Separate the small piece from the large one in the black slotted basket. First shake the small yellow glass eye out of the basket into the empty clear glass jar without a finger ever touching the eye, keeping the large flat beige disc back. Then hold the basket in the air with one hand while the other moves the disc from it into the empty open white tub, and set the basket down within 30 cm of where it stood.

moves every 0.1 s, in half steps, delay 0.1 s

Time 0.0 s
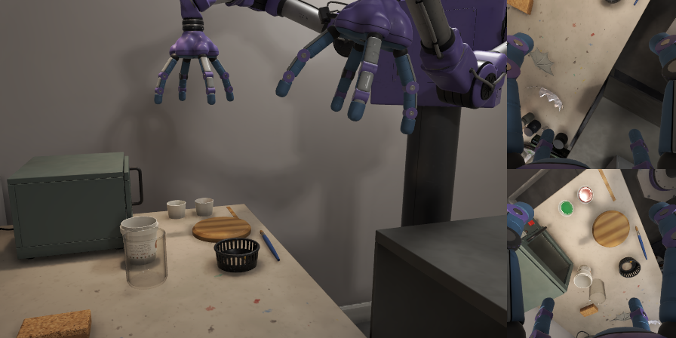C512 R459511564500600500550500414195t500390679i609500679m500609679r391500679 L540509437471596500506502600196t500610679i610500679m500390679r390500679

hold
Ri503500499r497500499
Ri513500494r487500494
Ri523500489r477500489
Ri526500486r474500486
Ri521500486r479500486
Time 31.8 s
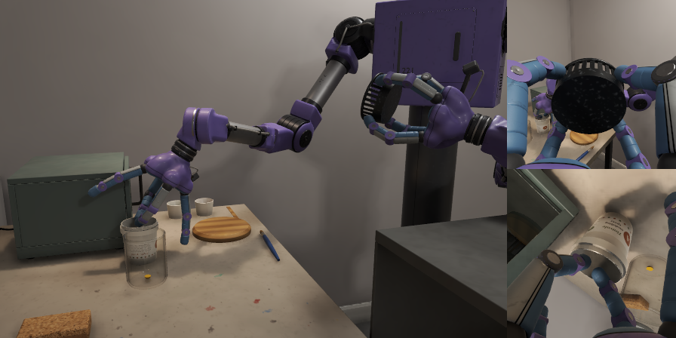C512 R431580501445582483531501405010t500485678i630500670m500515678r371500670 L573510491421474556555431547095t500556679i561500679m500441679r446499679

Rt500499501i510500491r487500491
Ri509500492
Ri509500492r495500496
R500498500t500496500m500504500r498500498
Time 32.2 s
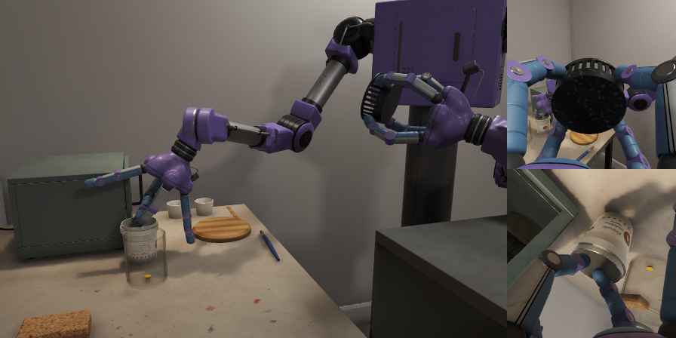C512 R431580501445582483531501405012t500484679i640500663m500516679r356500659 L573510491421474556555431547095t500556679i561500679m500441679r446499679

R502486499498500501500i505500496
R503470496497498504500i504500496
R511456487495494512500i502500498r497500497
R522448477491490525500
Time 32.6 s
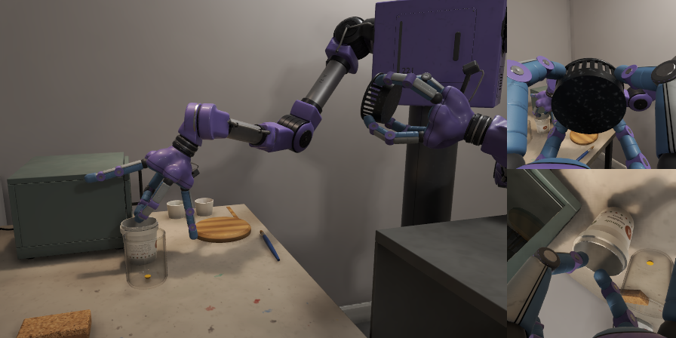C512 R432576500443580481532500405020t500480679i646500658m500520679r357500660 L573510491421474556556431547095t500556679i561500679m500441679r446499679

R538446473485482540500
R550448471479476550500 Lm500517496r515501496
R557454479479472554500
R561460486482472555500
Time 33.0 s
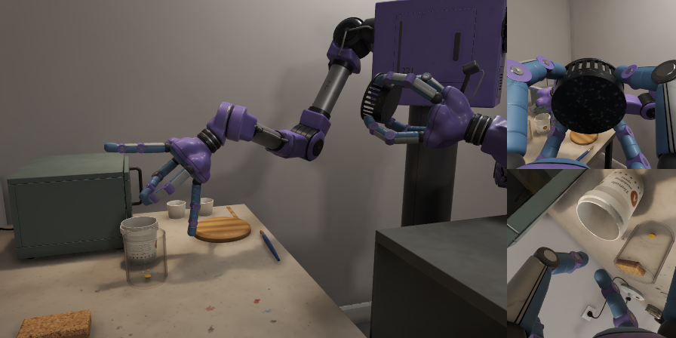C512 R440563493426557463545501411020t500480679i646500657m500520679r356500660 L573510491421474556556431547095t500556679i561500679m500442679r446499679

R562466492485470553500
R564470493486466550500
R567472494487464548500
R570474492488462545500
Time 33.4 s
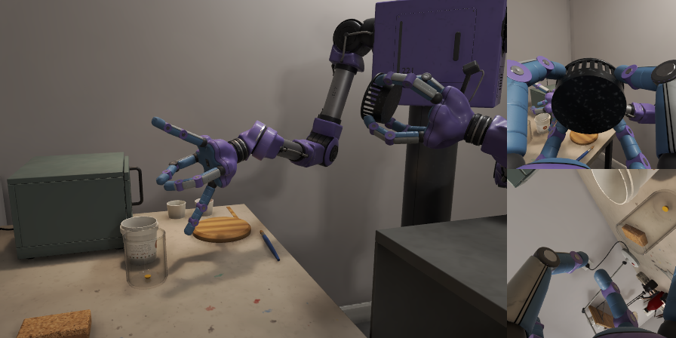C512 R453554491422523442562513423020t500480679i646500657m500520679r356500660 L573510491421474556556431547095t500556679i561500679m500442679r446500679

R576472494489458544500
R579470495488458542500
R580470496488458538500
R579470495488458533500
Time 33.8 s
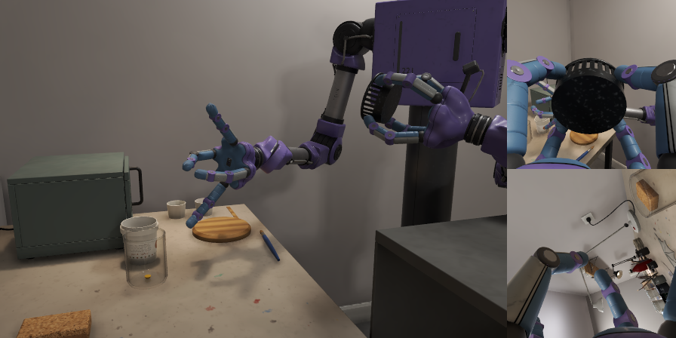C512 R470547489439496421575530441020t500480679i646500657m500520679r356500660 L573510491421474556556431547095t500556679i561500679m500442679r446500679

R580468501489458535500
R590466504488456538500
R600462508488450542500
R605462510489448547500
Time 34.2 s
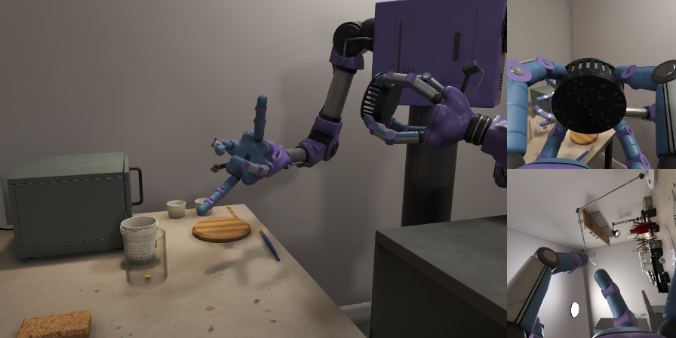C512 R490539488470476408580547462020t500480679i646500657m500520679r356500660 L573510491421474556556431547095t500556679i561500679m500442679r446500679

R609464513490446550500
R614464514492444554500
R618464517495442559500
R617464520496442561500
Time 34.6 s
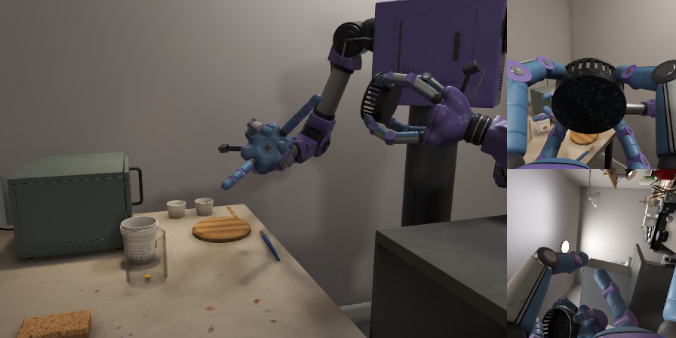C512 R516530491517468407566574487020t500480679i646500657m500520679r356500660 L573510491421474556556431547095t500556679i561500679m500442679r446500679

R613464521497444563500
R608466524499446562500
R601464528500448559500
R589466532500452556500
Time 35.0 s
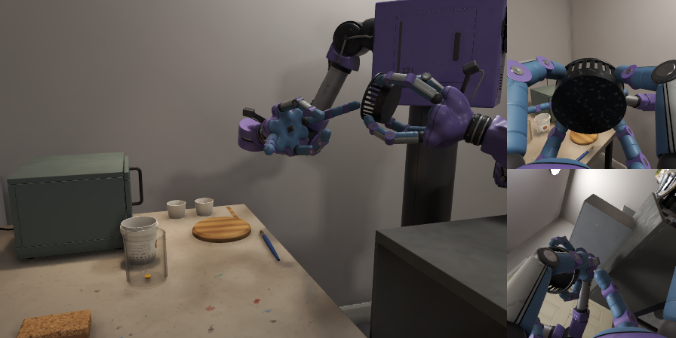C512 R542523496562485423528596504020t500480679i646500657m500520679r356500660 L573510491421474556556431547095t500556679i561500679m500442679r446500679

R568472530501462549500
R546480523502472538500
R526488515503482523500
R511494508
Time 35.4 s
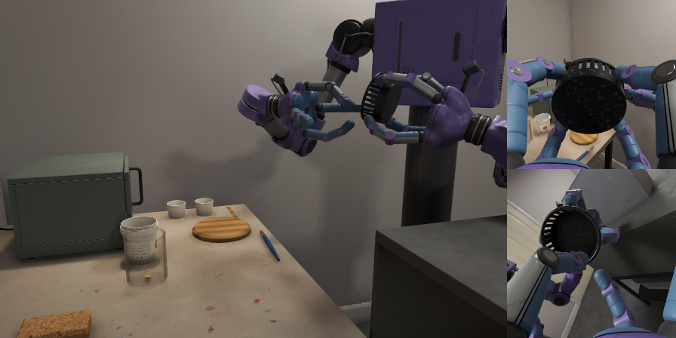C512 R556518502580508440495600507020t500480679i646500657m500520679r356500660 L573510491421474556556431547095t500556679i561500679m500442679r446500679

hold
hold
hold
R513506486
R527510474
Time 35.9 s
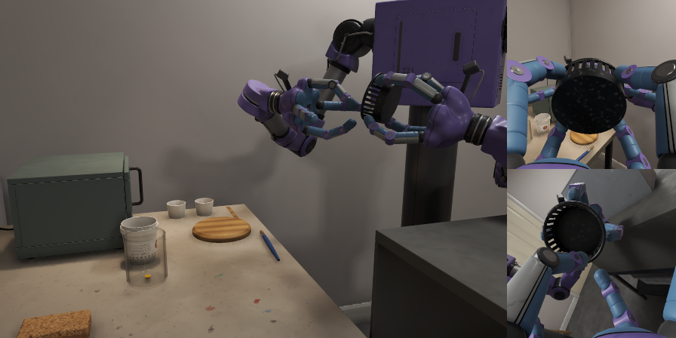C512 R556518503581510442493599508020t500480679i646500657m500520679r356500660 L573510491421474556555431547095t500556679i561500679m500442679r446500679

R535512472
R531510477
R526508481
R521504484
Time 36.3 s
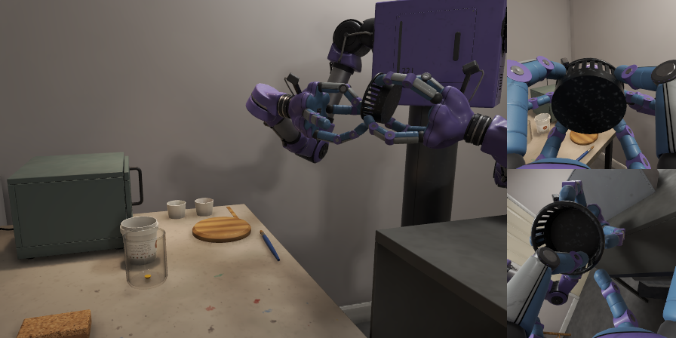C512 R563520498581510442493599508020t500480679i646500657m500520679r356500660 L573510491421474556556431547095t500556679i561500679m500442679r446500679

R513502491
R509500495
R504500498
hold
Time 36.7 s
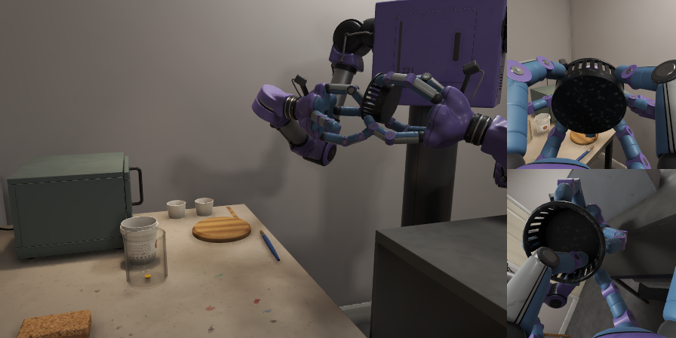C512 R566521495581510442493599508020t500480679i646500657m500520679r356500660 L573510491421474556555431547095t500556679i561500679m500442679r446500679

hold
Rt500505500m500495500r498500498 Lm501517497r515499496
hold
Rt500505500m500494500
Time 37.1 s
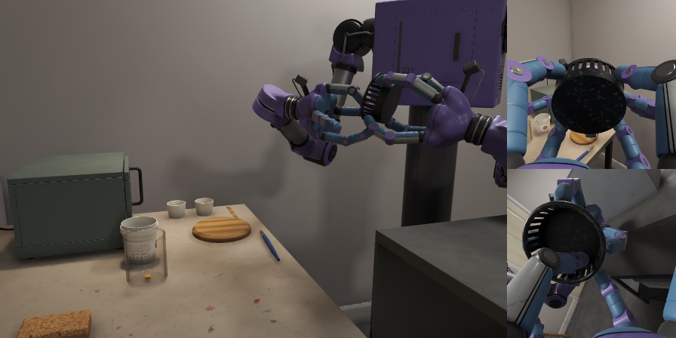C512 R566521495581510442493599508016t500483679i646500657m500518679r357500660 L573510491421474556555431547096t500556679i561500679m500441679r446499679

Rt500505500m500494500r497500497
Rt500505500m500494500
Rt500505500m500493499
Rt500506500m500494499
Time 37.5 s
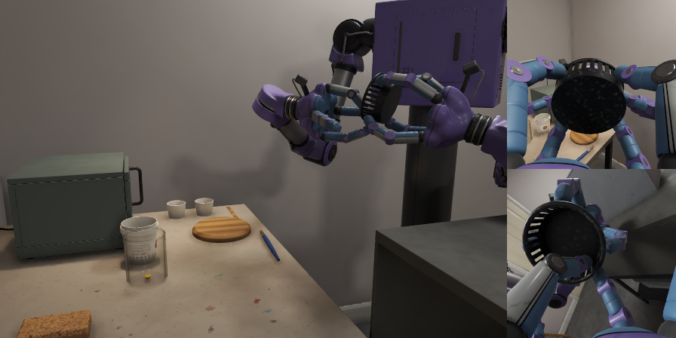C512 R566521495581510442493599508003t500489679i646500657m500511680r358500661 L573510491421474556555431547096t500556679i561500679m500441679r446499679

Rt500502498m500495497
Rt500507495i495500504m500488493r499500499
Rt500511491i493500506m500481487r503500502
Rt500513491i492500506m500480486r506500505
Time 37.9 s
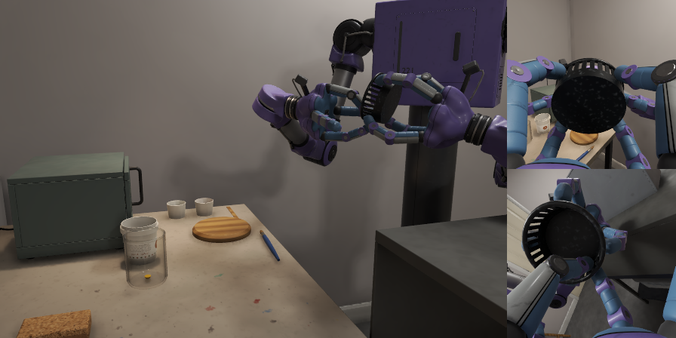C512 R566521495581510442493599508000t500491678i643500660m500509679r359500662 L573510491421474556556431547096t500556679i561500679m500441679r446499679

R500500500t500513492i492500506m500480487r507500505
Ri492500506r505500503 Lm500518496r515501496
Ri492500505m500481488r504500503 Lt500495499i492500499m500509498r507500498
Ri492500505r507500504 Lt500499500i499500500m500500501r500499500
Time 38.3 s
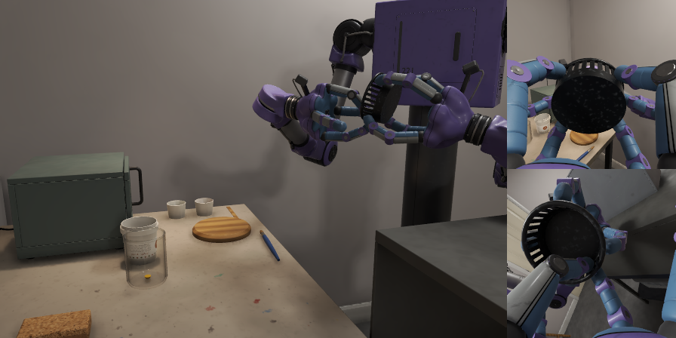C512 R566521495581510442493599508000t500492678i634500667m500508678r369500669 L573510491421474556556431547096t500556679i561500679m500441679r446499679

Ri492500505 Lt500502500i502500500m500498500r498500500
Ri492500505r504500502 Lt500504500i504500500m500496500r496500500
Ri491500505r505500502 Lt500509500i508500500m500492499r489500500
Ri492500504r505500503 Lm500494499r490501500
